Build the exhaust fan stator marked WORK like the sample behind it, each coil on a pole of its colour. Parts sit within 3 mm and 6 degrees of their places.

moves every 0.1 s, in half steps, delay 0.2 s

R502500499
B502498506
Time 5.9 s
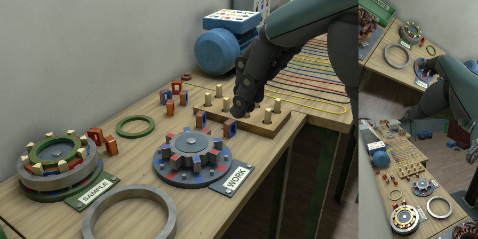C532 R523539306500600501430500572096t515488623i521606624m504606625r487607622l472604602e558478367

B509493521
B516487539
B521483549
B519484545
B513489529
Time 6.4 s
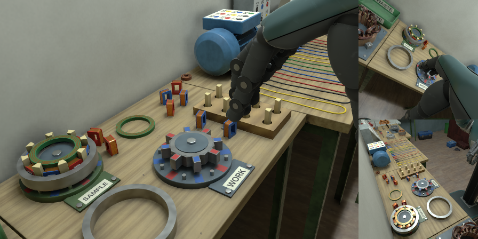C532 R522539305500600501426500567096t515488623i521606624m504606625r487607622l472604602e554478368

hold
hold
hold
hold
hold
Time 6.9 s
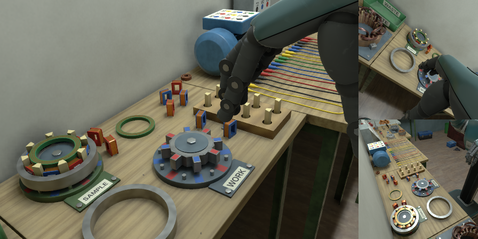C532 R521539306500600501421500562096t515488623i521606624m504606625r487607622l472604602e547478371

hold
hold
hold
hold
Ri499500500m500493500r500499500
Ri497500500m500467494r500480501l501492504
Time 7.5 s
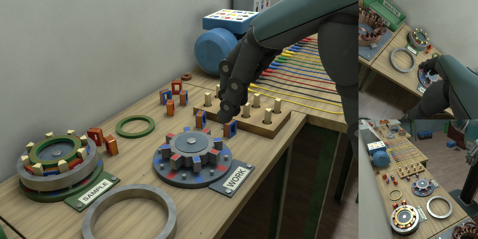C532 R521539306500600500421500562096t515488623i521606624m504606625r487607622l472604602e547478371

Ri495500500m501444473r501448487l503463506
Ri495500500m502448456r502437457l507439486
Rm501471460r502457447l507445457
Rm501491478r502484459l504472453
Rm501498493r501498486l501496471
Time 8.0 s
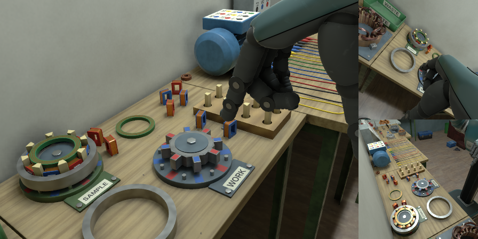C532 R521539306500600500421500562073t515488623i516605624m505547592r489546596l475553601e547478371

Rm501499494r500500498l500501493
Rm500500495r500500497l501500497
Rr500500498l500500498
Rr500500498
Rr500501499
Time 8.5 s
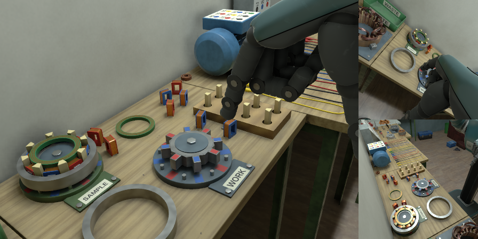C532 R521539306500600501421500562072t515488623i515605624m506543575r490540568l479539561e547478371

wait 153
R498500504t500504501i500491502e507494505
R490500513500498500500t500509502i500485502e516486513
R473500534500496500500t500511501i500484501e532476531
R455498559500492500500t500513500i500488500e541480549
R436498584501490502500t500511500i500489500e537508576
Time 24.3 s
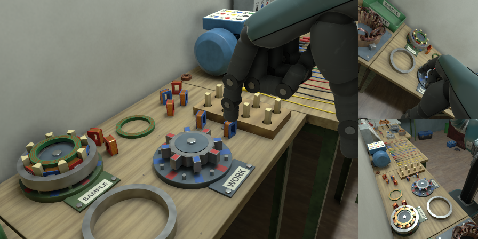C532 R519540307500600500421500561060t515494624i515594626m506544574r490541566l479539560e548477372

R423498599501488502500t500511500i500488500e529532589
R416500607498488501500t500512500i500488500e528544590
R415498608500488503500t500511500i500495500e532542582
R415500608501488502500t500510500i500496500e530542570
R415502608501488502500t500501500i500495500r500500499e524544560
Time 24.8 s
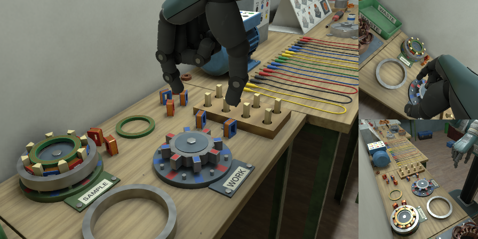C532 R501539330500600500416500554033t515512625i515576626m506544574r490541566l479539560e556480389

R415516608501488502500t500509498i501485497m500500498r500500497l500500498e519548554
R415534608501488502500t500502500i500499500m500500501r500499500l500500499e513554546
R413564607501488502500t500506499i500497499m501500500r500499500e503566539
R413588607500488503500t500499501i499508501m500500501r500500501l500500501e496576534
R413608607500486503500e488584527
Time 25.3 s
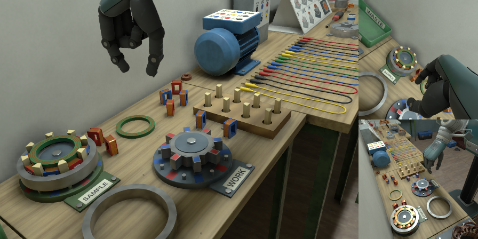C532 R480544358500600501410500544019t515521624i516568625m506543574r490540565l478539559e562491404

R413616607500486503500e484588518
R412620605501488502500e472592504
R414618601501488502500e468592492
R422606592501490502500e468584482
R437590578501490504500e467576478
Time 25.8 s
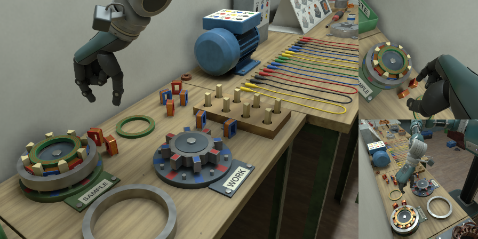C532 R458571386500600500406500534023t515520625i515573625m506543574r490540566l478539560e559511410

R456560550e470554478
R474534525
R487510506
hold
hold
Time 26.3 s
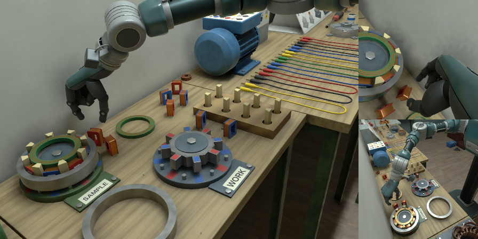C532 R447588401499600501404499528023t515520625i515574625m506543574r490540566l478539560e552526405

R502500496
hold
R502502496
R499506496500498500500
R501514494
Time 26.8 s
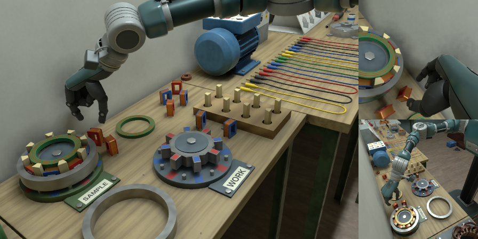C532 R446588401499600501404499528023t515520625i515574625m506543574r490540566l478539560e552527405

R501522494
R503526495
R502528496499500498500
R502524496t500507500i500496500
R501520494
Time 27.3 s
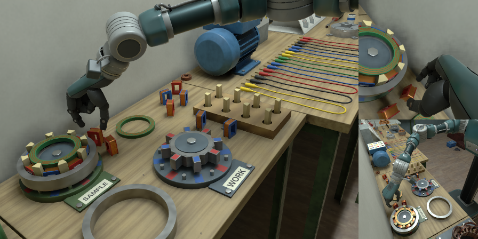C532 R446593400499600500404499528023t515520625i515574625m506543574r490540566l478539560e552529405

R501510494t500507500i500496500
Rt500506500i500496500
R500500497t500505500i500496500
Rt500501500i500499500
Rt501507497i501492498m500500499r500500499l501500499
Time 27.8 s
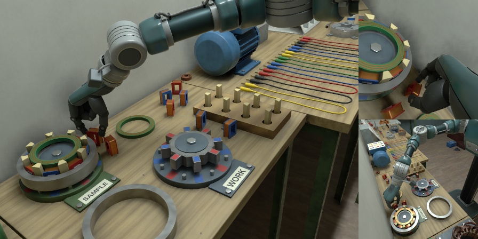C532 R446597400500600500404500528014t515528625i515570625m506543574r490540566l478539560e551532404

Rt501515495i502485496m500500497r500500497l501500497
Rt502520493i503480494
R502498496m500500497r500500497
R503498495m500500497r500500497l501501497
Rm500500497
Rm500500497r500500497
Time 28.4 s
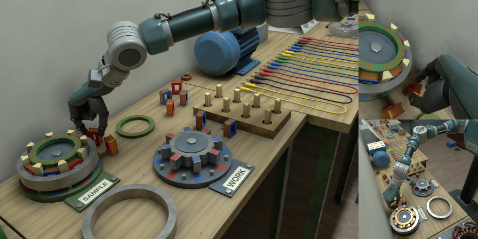C532 R446597400500600500404500528011t515530624i516568625m506543571r490540563l479539557e551532404

Rm500500497r500500497l500500498
hold
R500496497m500500497r500501497l500500498
R500488497
R502472496
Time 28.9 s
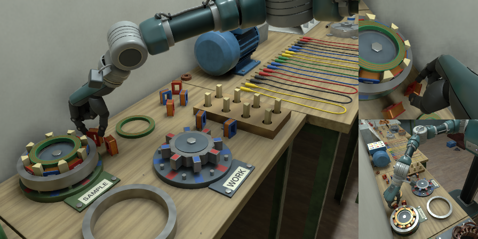C532 R447597400500600500404500528011t515530624i516568625m506543566r490540559l479540553e551532404

R511442491500496500500m500501498r499501499l500501499
R524416486500488500500
R553418473501474502500
R581440461500462500500r500502499l500501499e569458555
R607470449502450499500e583472560
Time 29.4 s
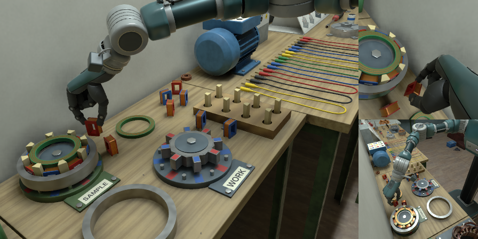C532 R448587399499600500403500524011t515530624i516568625m506544563r490541556l479541551e554527407

R619488441502442499500e591492558
R628502437502438499500e592510552
R628502437499438498500e587510543
R628500437499438498500e584514536
R627502435499436498500
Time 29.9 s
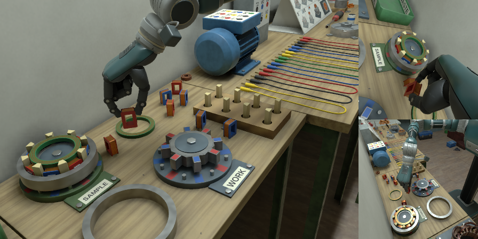C532 R474579387499600501402499483011t515530624i516568625m506544563r490543556l478542551e574521421

R627502438499438498500
R623502439499440498500
R606502447502448499500
R583508457502458499500e537506509
R552530472499474498500e520510502
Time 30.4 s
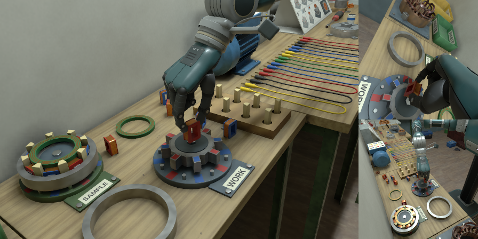C532 R505579372499600500423499436011t515530624i516568625m506544563r490543556l478542551e594525428

R526552485499486498500
R508562494t503518494m500501500
R502554496
R500532497
R500512497
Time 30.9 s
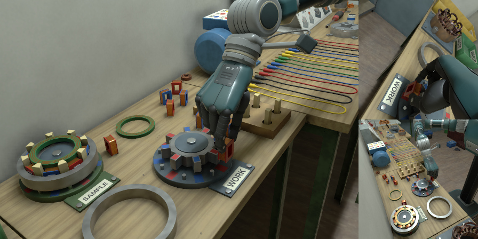C532 R517586366499600501439500421011t515530624i516568625m506544563r490543556l478542551e599529429

hold
R500500497
hold
R499502498
R497504502498498501500
R494506505497496502500
R493506508497496502500
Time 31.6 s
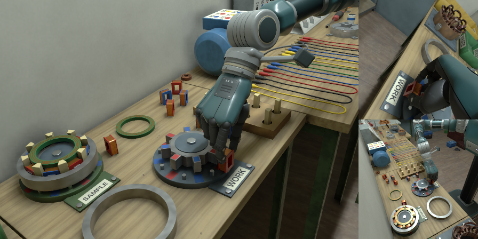C532 R517592366499600500439500421012t516530624i516568625m506545563r490543556l478542551e599531429

R492504506
R492502506500498500500
R488500507
R483498511
R480498513
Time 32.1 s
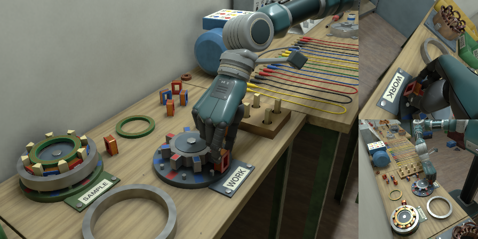C532 R516593368498600498441498419012t516530624i516568625m506545563r490543556l478542551e599533429

R485500510t500517495
R491500505
R496500501
hold
hold
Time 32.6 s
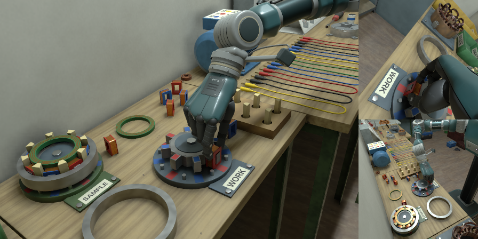C532 R512593371498600498441498419012t517530624i516568625m506545563r490543556l478542551e597534428

R499498498t500509498i501490498
R499494498t500499500i500499500
R499482498i500501500
R501464502t500499500i500502500e504480502
R508438514502504499500t500499500e517466505
R519426534505506496500t500497500m500499502r500499502l500499501e528458506
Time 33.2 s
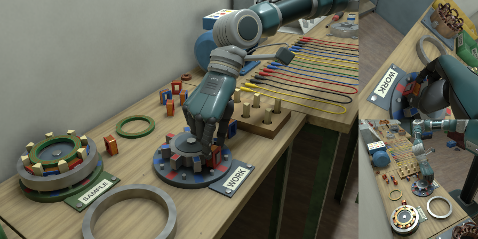C532 R512592372498600499441498419015t517528624i516569625m506545563r490543556l478542551e597533428

R531444565507510492500t499493500i499504500m500498506r500498504l500499503e547468508
R542480592510514490500i499503500m500498507r500497505l501498506e561482506
R546522607510516487500t498495500i499502500m500499507r500499506l500499504e562498504
R544550598511516489500t499498500m500500506
R532562569508512491500r500500502l500500502
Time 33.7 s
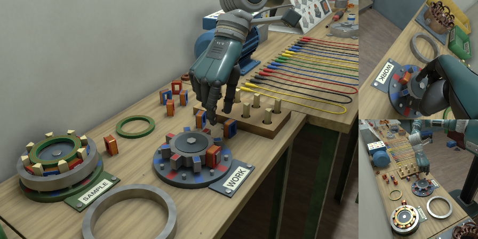C532 R516580381501600502437502422019t517523624i516572625m506544566r490542558l478541552e606526430

R519554541506506495500r500500502
R507534515r500500502
R502512503502500499500r500500502l500500502
Rr500500502
R500498497
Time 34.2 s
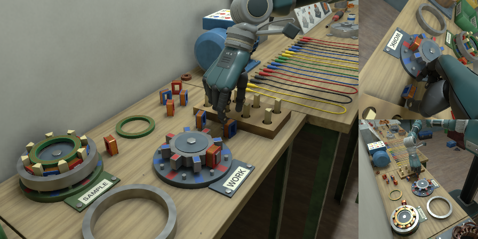C532 R524592400509599508430512429023t515520624i515573625m506543574r490541564l478540557e614529430

Rl501500501
R499502498
R500506497l501499501
R500514497
R500522497
R500522497t500505500i500495500
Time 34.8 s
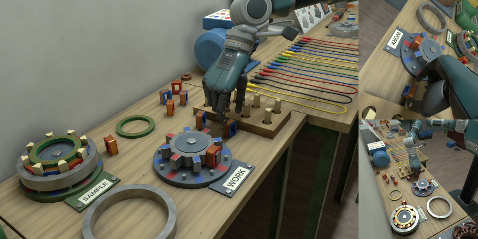C532 R524592400509599508430512429023t515520624i515573625m506543574r490541566l479539559e613529430

R500518497
R499510496i500495500
Rt500504500i500495500
R500502497t500504500i500495500
Rt500499500i500497500
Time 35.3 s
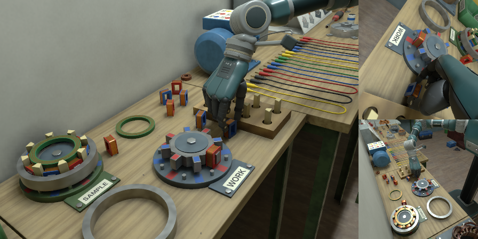C532 R524597400509599508430512429016t516525624i515569625m506543574r490541566l479539560e613531430

Rt500506498i501493498r500500499l500500499
R500498497t501514496i502486495m500500497r500500497l500500497
R498488491502502499500t502521494i503481494l501500497
R492470481500506500500m500500497r500500497
R478440456500518500500m500500497r500500497l501501497
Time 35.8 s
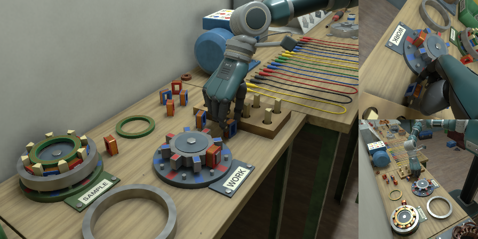C532 R524597400509599508430512429014t515526624i516566625m506543573r490540565l479539559e613531430

R464418432500532500500i502482494m500500497
R450420402501544502500m500500497r500500497e441446496
R444442384500552500500m500500497r500500497l500500498e420450492
R441470376500556500500e398462484
R441490381500556500500m500500497r500501497l500500498e386480475
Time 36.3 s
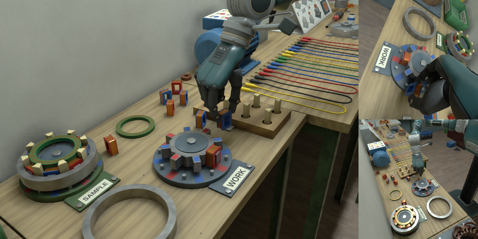C532 R518584388511599506418512444012t516527624i516566625m506543568r490540561l479540555e606524430

R451502399500548500500e395486471
R462508423498538501500
R480532455498524501500m500501498r499501499l500501499
R493556478
R499562493
